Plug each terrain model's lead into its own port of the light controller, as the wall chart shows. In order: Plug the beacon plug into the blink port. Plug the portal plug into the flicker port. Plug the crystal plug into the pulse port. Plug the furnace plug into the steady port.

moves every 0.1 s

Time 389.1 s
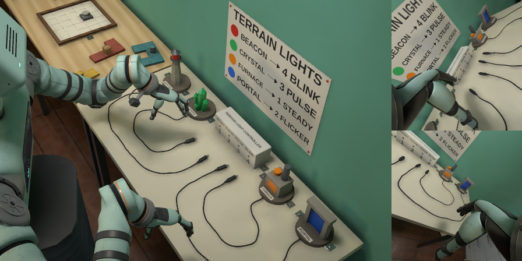C546 R484744402500600500599500517081t513490603i518589604m503590605e451710324 L481742501500600500401500483081t513510603i518411604m503410605e421750533

hold
L499499500
R500500500
Li499500500m500511500
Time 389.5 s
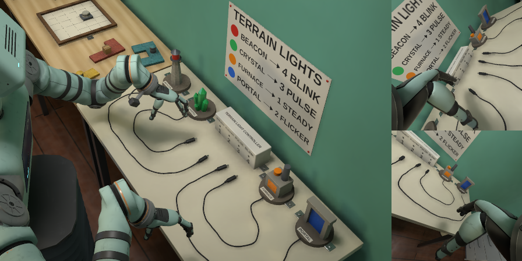C546 R484745402500600500599500517081t513490603i518589604m503590605e451710324 L481742500500600500401500483081t513510603i518411604m503411605e420750533

Li497500500m500533492
Li496500500m501548473
Li496500500m502541461
Lm502522465
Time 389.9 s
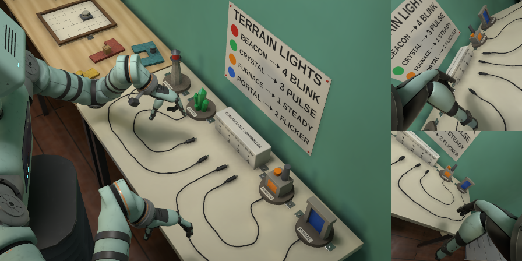C546 R484745402500600500599500517081t513490603i518589604m503590605e451710324 L481742500500600500401500483062t513510603i514411604m505461575e420750533

hold
Lm500501493
Lm500500498
L500500499501502500500t500496501i500505501
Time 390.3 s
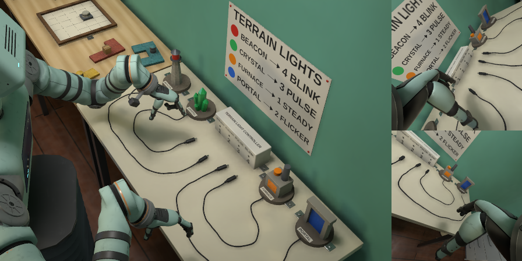C546 R484745402500600500599500517081t513490603i518589604m503590605e451710324 L481742500500600500401500483060t513511603i513412604m505463563e420750533

L503503498502507499500t500492500i500510497e499503498
L506505496503511499500t500489496i500512492
L508507494503513499500t500487490i500509489e498505494
L511509492503514498500t500487487i500509488
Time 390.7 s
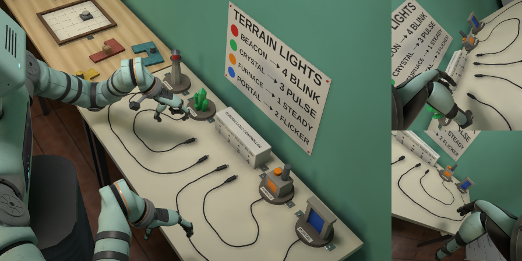C546 R484745402500600500599500517081t513490603i518589604m503590605e451710324 L485745498502600505400501500038t513496598i513427597m505463563e420752532

L513511491504515498500t500489490i500510493
L514513490504516498500t501489494i501511496
L515514490504517498500t501490498i501509499
L516515490504517498500t501494499
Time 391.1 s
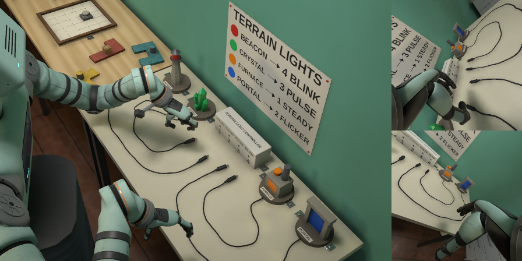C546 R484745402500600500599500517081t513490603i518589604m503590605e451710324 L491751495505599510402503522022t514485591i514438592m505463563e419753530

L516515490504517497500i501504500
L516514490504518497500
L515514489504518498500i500502500
L515514490504517498500t500498500
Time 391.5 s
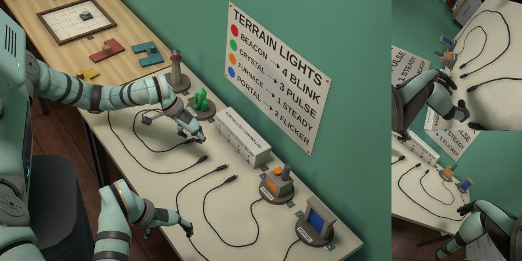C546 R484745402500600500599500517081t513490603i518589604m503590605e451710324 L500759490512598515413503550016t514482590i514442592m505463563e421753529

L514513491503516498500t500497500
L512511492503516498500t500498499i501503499m500500499
L510509493503515498500t500499500i500500499m500500499
L508507494503514498500t500499500i500499500m499500500
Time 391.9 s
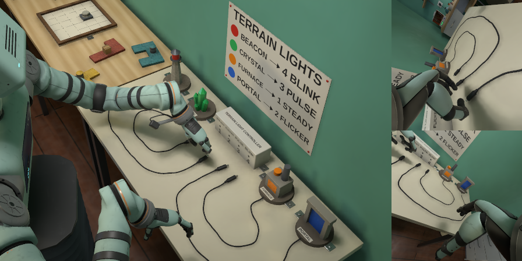C546 R484745402500600500599500517081t513490603i518589604m503590605e451710324 L505764486518597517427501569013t514479590i515444591m505463562e424751529

L506506496503513499500m500500501
L504504497503510499500
L501500499501505499500
hold
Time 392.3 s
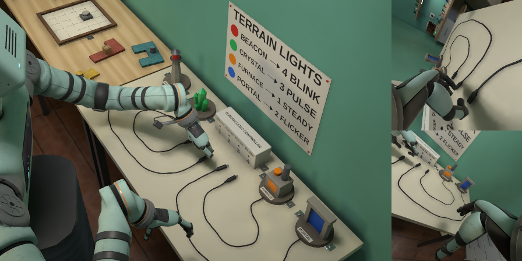C546 R484745402500600500599500517081t513490603i518589604m503590605e451710324 L507765485521596518436500577013t514479590i514442591m505463563e425750529

L498499500500500500500
L499499500
L499502500
L499510500
